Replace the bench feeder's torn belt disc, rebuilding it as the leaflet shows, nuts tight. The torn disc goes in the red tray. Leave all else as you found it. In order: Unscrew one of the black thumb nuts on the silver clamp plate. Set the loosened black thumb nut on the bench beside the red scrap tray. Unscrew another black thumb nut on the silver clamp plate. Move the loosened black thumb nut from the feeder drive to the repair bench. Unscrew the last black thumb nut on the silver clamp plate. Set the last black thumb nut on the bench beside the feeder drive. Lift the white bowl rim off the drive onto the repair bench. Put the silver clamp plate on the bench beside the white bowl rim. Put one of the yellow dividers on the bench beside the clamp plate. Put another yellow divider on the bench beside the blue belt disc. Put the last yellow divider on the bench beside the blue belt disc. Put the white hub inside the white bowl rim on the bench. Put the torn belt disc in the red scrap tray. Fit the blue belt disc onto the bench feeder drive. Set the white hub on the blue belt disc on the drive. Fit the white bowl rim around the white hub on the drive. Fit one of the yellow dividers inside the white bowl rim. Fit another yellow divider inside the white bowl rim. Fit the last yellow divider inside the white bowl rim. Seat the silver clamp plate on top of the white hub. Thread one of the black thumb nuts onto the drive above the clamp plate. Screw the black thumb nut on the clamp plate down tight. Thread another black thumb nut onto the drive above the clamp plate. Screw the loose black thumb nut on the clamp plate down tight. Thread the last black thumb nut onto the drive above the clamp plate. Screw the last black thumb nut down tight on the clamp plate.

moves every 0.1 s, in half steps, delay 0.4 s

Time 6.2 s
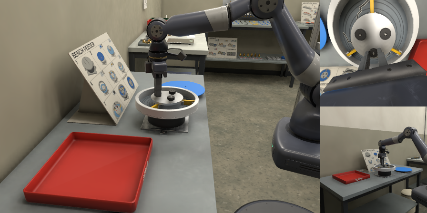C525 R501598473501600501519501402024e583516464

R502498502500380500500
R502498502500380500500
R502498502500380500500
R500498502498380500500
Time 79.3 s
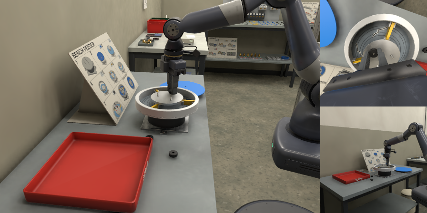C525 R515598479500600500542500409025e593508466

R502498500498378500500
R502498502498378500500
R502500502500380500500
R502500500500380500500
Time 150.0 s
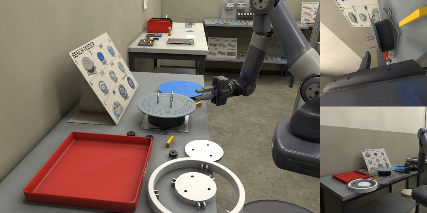C525 R539603484408503460503600501020e599517502

R486508493
R480504491500502500500
R479500489
R479500489
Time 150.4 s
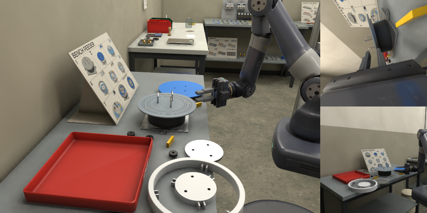C525 R539606484409503460503600501020e598518503

R480498491
R490498494
R498498498
hold
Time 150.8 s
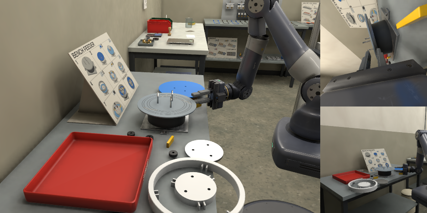C525 R534606482408503461503600501020e594520501

hold
R502500500500500500480
hold
hold
hold
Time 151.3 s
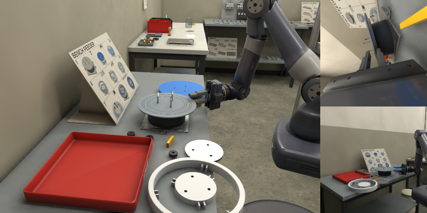C525 R532606481408504461503600501020e592520499

hold
hold
R502496500498500504500
R502490500498500508500
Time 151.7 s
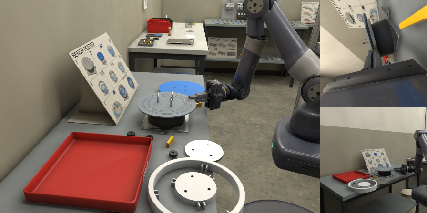C525 R532607481408504461503600501004e592520499

R502478502498500508500
R502464500
R502448498
R500436498
R496436494498498502500
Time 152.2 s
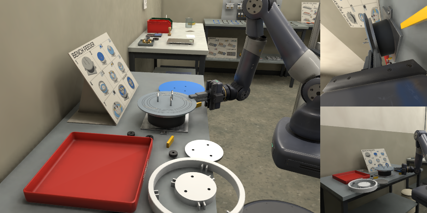C525 R532606481408501461501600500004e592520499

R491448486
R476462469500496500500
R459472446504492496500
R445480429504490492500
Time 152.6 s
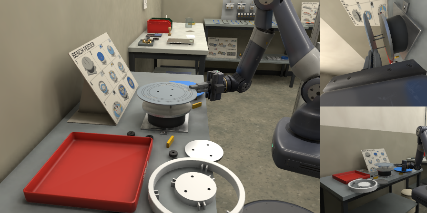C525 R532594481408500461500600500004e599512494

R440486421504490492500
R440492421504490492500
R438494419504490492500
R438496419504490492500
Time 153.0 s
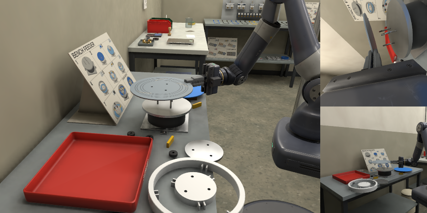C525 R527588474409503458503600501004e603506484

R438498417504490492500
R438500419504490492500
R438502421506490492500
R438502421506490492500
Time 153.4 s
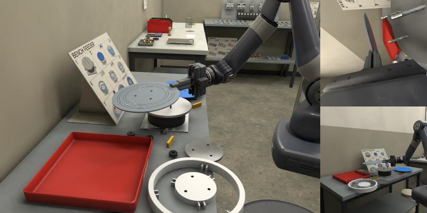C525 R511586455414512451511599506004e601504473

R438504419506490492500
R438508419506488492500
R440510421506488492500
R440514423506490492500
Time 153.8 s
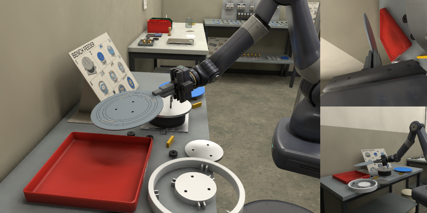C525 R497586437419521445517598512004e596506464

R444520427504492492500
R457526444504494496500
R474530467502496498500
R489524487
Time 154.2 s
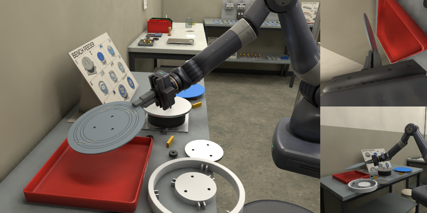C525 R483588419425529440523596519004e589510457

R496512496500498500500
hold
hold
hold
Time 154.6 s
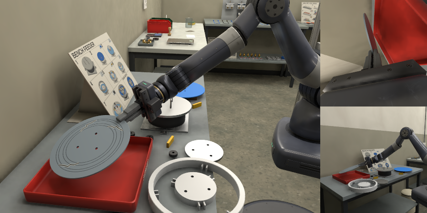C525 R474595409429534439526594522004e581517452

R506514500
R508530500498500502500
R504536498
R498530498
R496524494
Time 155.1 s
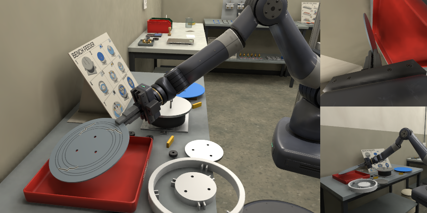C525 R474596409429535438526594523004e579519452

R494518494
R494514494
R496510496
R498504498
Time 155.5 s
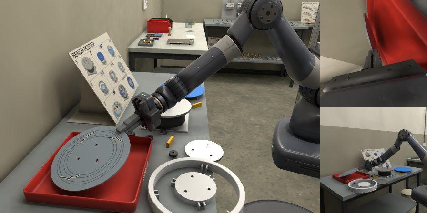C525 R474603408429534438526594522004e576522451

hold
hold
hold
R502500500506500492520
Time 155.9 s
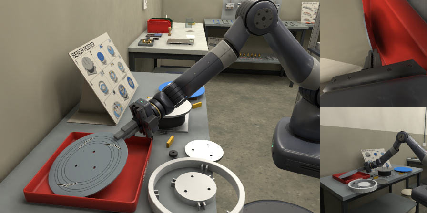C525 R473607407429534438526594522004e573525450

R502506498513500487500
R502516498517500483500
R504528500519498479500
R506534502519500477500
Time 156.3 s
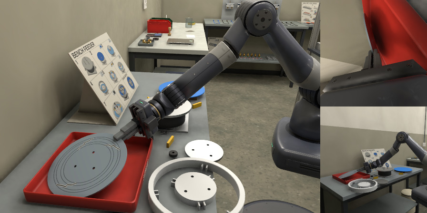C525 R473607406429533438525594522004e573526450

R506536504519500477500
R508532506521500477500
R510528508521500475500
R512518509521500477500
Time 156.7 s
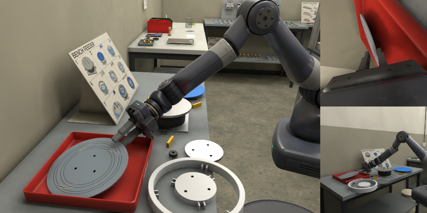C525 R473611406435549442536587532024e574525449

R513510511519500479500
R513502511515500485500
R511496511510500491500
R511490511
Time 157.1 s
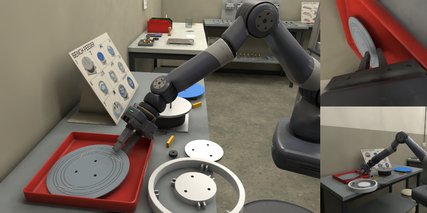C525 R474618407445567451551574544024e573526447

R511480511
R515468513
R515460513
R510470508
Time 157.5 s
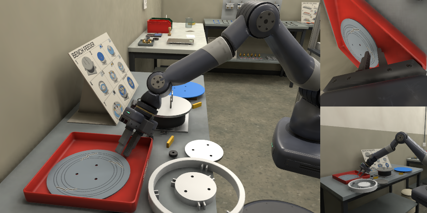C525 R475620409453578458558563552024e573526446

hold
hold
hold
hold
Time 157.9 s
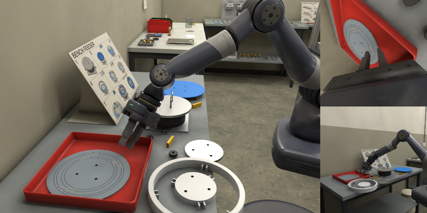C525 R478614411454579459559562552024e577522447

R502480500500500502500
R504460504500502506500
R511434517498502508500
R522420535498504508500
R537420562498506506500
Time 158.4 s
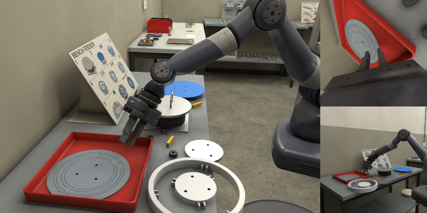C525 R478612412454579459559562552024e577521447

R550434583500508502500
R557448597500508500500
R561460601498508498500
R565470603496508496500
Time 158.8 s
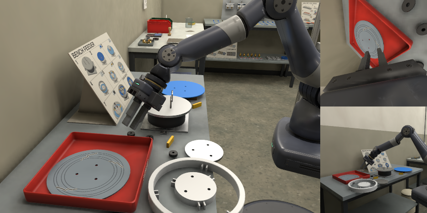C525 R481598417448576460557565550024e584514450

R565478603496506496500
R563484605496506496500
R563486607496506498500
R565488605494506500500
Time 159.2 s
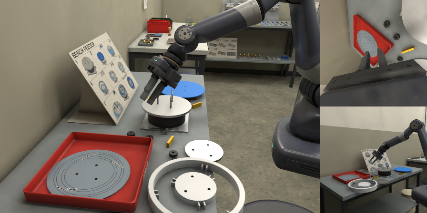C525 R492588435446575462559566546024e599504458

R563492605492506500500
R563494607490506501500
R563498605490506505500
R563500605490506507500
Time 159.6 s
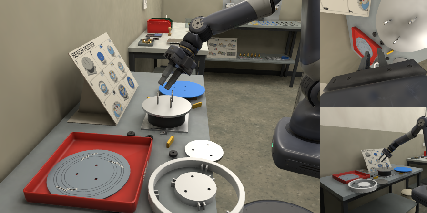C525 R507584460446575462563566541024e611499465

R559500605488506509500
R559502607487506513500
R559506607487508519500
R559508605487510523500
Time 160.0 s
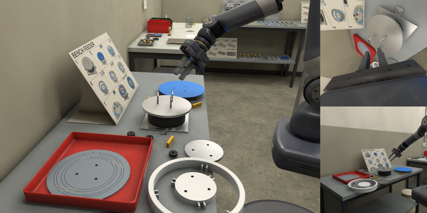C525 R521583482442570459563571532024e618497471

R559510607487510527500
R555514605488510531500
R555518607490510536500
R555522605494512538500
